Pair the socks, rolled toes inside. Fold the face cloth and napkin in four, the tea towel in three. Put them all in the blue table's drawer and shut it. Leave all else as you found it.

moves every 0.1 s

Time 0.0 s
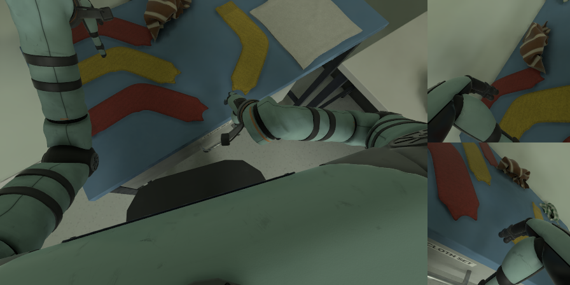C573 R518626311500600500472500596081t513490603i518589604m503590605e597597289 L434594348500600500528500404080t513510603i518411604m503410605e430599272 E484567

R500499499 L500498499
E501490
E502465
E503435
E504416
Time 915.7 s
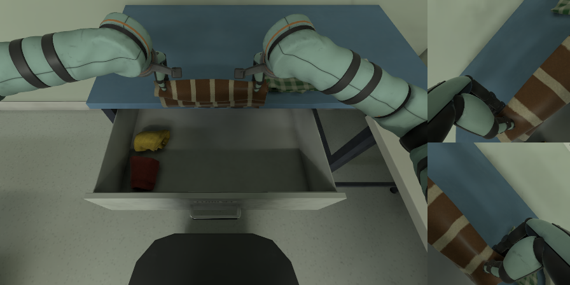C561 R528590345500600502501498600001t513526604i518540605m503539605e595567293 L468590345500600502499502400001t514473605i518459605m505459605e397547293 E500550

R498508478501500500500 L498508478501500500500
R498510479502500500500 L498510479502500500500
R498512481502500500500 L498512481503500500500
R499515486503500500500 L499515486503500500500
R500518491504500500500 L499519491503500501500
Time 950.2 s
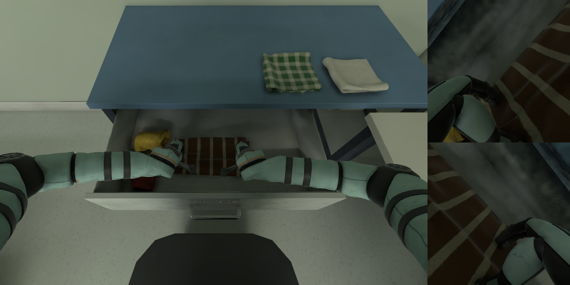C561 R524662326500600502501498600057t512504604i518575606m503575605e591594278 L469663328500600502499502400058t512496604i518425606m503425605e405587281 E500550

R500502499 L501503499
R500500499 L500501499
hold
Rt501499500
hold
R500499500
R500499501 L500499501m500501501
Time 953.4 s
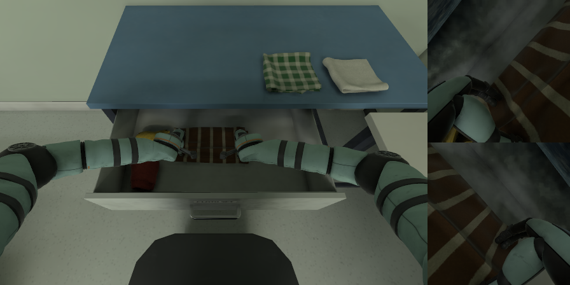C561 R524663340500600502501498600065t512497604i518574606m503575605e585591284 L469664341500600502499502400058t512496604i518425606m504426605e410585286 E500550

R500499502 L500499502e503497504
R500498504t500504500 L500499504m500499500
R501499506 L500499505
R500499507t501503500 L500498506501500500500
R500498508501500500500 L500498507m499499500
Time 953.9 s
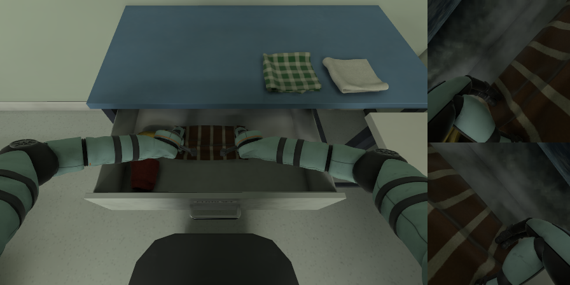C561 R524663343501600502501498600058t512504605i518574606m503575605e584590285 L469664343500600502499502400058t512496604i518425606m504425605e411584288 E500550

R500498508t501502500 L500499507
R500499507 L500499507
R500499507 L500498507
R500498507 L500498506
R501498508t500500499 L500499506
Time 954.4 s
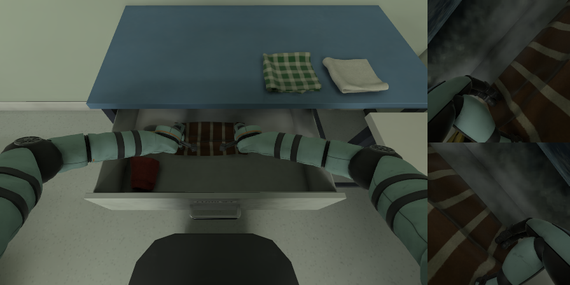C561 R524663347500600502501498600056t513505605i518574606m503575605e582589287 L469664347500600503499503400058t512496604i518425606m503425605e413584289 E500550

R500498508501500500500 L500499507
R500498507t500499500 L500498507501500500500m501500500
R500498507 L501498506
R500499508 L500498507
R500499507e494496505 L500498507
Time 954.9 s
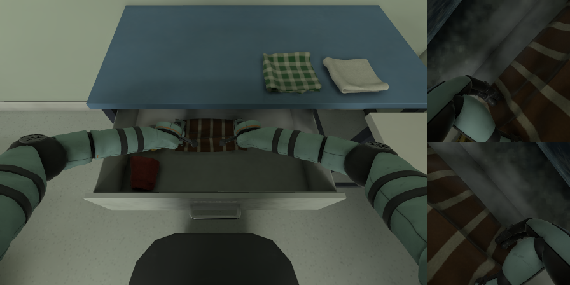C561 R524663352500600503501497600057t513504604i518574606m503575605e580589288 L469664352500600503500503400058t512496604i518425606m504425605e415583290 E500550

R500498507501500500500e494496505 L500498506
R500498507e494497503 L500498505
R500498505 L500499504
R500498502 L500499503
R500499500
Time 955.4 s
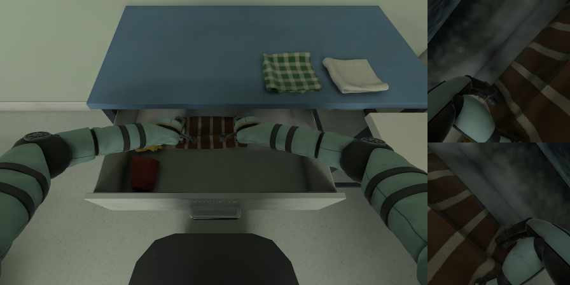C561 R524663355500600503501497600058t513504604i518574606m503575605e578587290 L469664355500600503499503400058t512496604i518425606m504425605e417583291 E500550

hold
Rt499500500 L500498499
hold
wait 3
R501495499 L500495499501500500500
R501491499501500500500 L500491499
